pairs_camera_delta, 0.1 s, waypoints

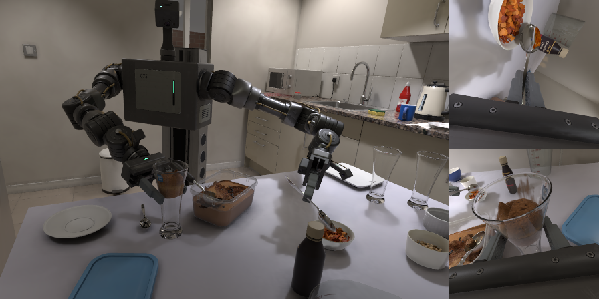R -126 102 635, 72 57 -41, -60 20 -77, 60. L 213 117 688, -43 64 -64, -2 -72 -70, 7. Camera 404, 6 -95 -29

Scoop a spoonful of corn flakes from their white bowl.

R: position x=+0 y=+0 z=+0 rotation rx=+0.0 ry=+0.2 rz=+0.0 grip=-10 | L: position x=-1 y=+19 z=+6 rotation rx=+0.4 ry=+0.1 rz=-0.2 grip=-7
